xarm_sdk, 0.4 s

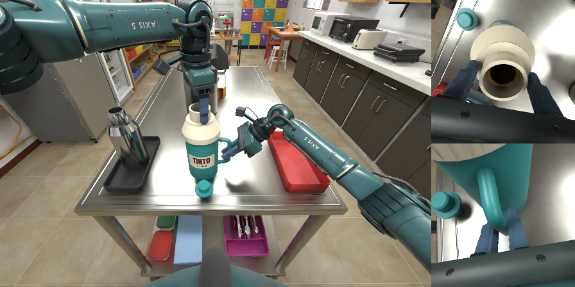R 540 -34 977, 2 71 -70, 100 -2 0, 14. L 541 44 1139, 1 0 -100, 93 36 1, 69. Base. Head 0 40. Camera 114 0 1382, 76 0 -65, 0 -100 0
right.set_servo_cartesian([540.2, -33.8, 977.0, -179.9, -45.5, 88.6])
right.set_gripper_position(106)
left.set_servo_cartesian([540.8, 43.9, 1138.6, 179.3, 0.4, 110.9])
left.set_gripper_position(531)
base.move(0.0, 0.0, 0.0)
head.move(0.0, 40.2)

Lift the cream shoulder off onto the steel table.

right.set_servo_cartesian([540.3, -33.8, 977.0, -179.8, -45.5, 88.4])
right.set_gripper_position(52)
left.set_servo_cartesian([541.0, 43.7, 1138.7, 179.2, 0.2, 101.8])
left.set_gripper_position(536)
base.move(-0.1, 0.1, 0.0)
head.move(-0.1, 40.0)
